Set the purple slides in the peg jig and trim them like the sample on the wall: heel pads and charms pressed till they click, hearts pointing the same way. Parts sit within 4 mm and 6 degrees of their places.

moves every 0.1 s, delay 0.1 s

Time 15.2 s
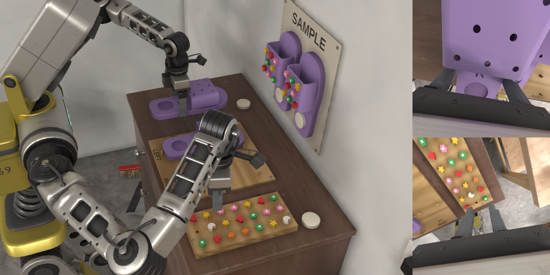C540 R506696421500600500509500400030e471672366 L478714534499600500533500405087e420648575

L518499453e527498468
L518500453e526500465
L517500453e524501463
L517500453
L518499453500501499500
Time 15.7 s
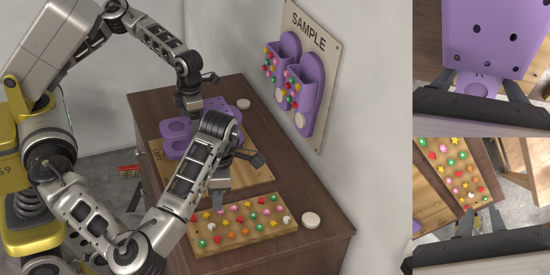C540 R506696421500600500509500400030e471672366 L488714508499600500532501405087e435648555

L518500454
L517504456
L514517464
L510528474500501499500
L506528486
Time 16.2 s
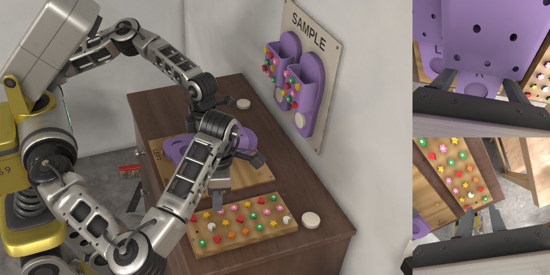C540 R506696421500600500509500400030e471672366 L497717483500600501531501405087e446654533

L503521494
L501510498
L500503500
hold
hold
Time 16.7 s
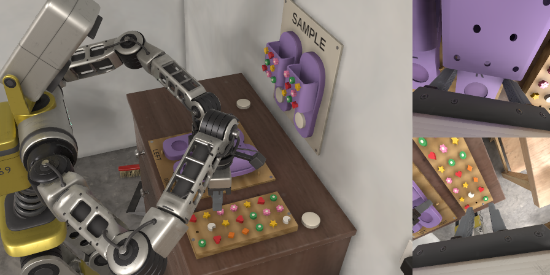C540 R506696421500600500509500400030e471672366 L499726479500600500530500405087e448659529

L500506501
L500513501e501503499
L500515500
L500513500
L500507500
